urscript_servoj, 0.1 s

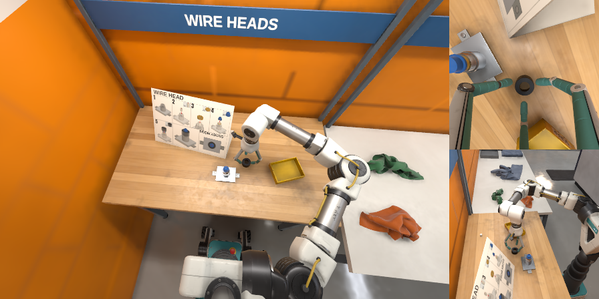R joints 101 35 -88 96 -85 95 -62, 524 -76 55, 0 0 -100, 55 -84 0, 53, tips 0 -33 200, 29 17 200, -29 16 200. Torso joints 279. Base. Head 5 62. Camera 127 -1 905, 46 4 -89, 9 -100 0
servoj([1.7592, 0.6180, -1.5375, 1.6811, -1.4895, 1.6507, -1.0847])
rq_move(177)
set_thumb([0.000, -0.033, 0.200])
set_index([0.029, 0.017, 0.200])
set_middle([-0.029, 0.016, 0.200])
set_torso([0.279])
set_base([0.000, 0.000, 0.0000])
set_head([0.0853, 1.0832])

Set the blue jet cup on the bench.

servoj([1.8283, 0.5747, -1.5055, 1.6790, -1.4200, 1.7101, -1.0330])
rq_move(178)
